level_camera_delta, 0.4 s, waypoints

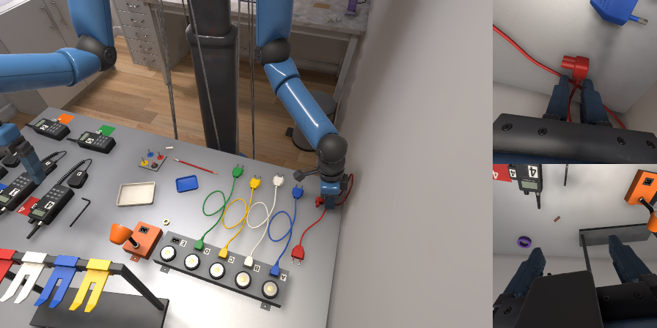R -511 501 367, 3 96 -26, 100 -3 2, 94. L 258 741 451, 19 98 -10, 24 5 97, 20. Base. Camera 760, 0 78 63, 100 0 0

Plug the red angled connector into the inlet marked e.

R500500500 L502501501500500500480 B499500500
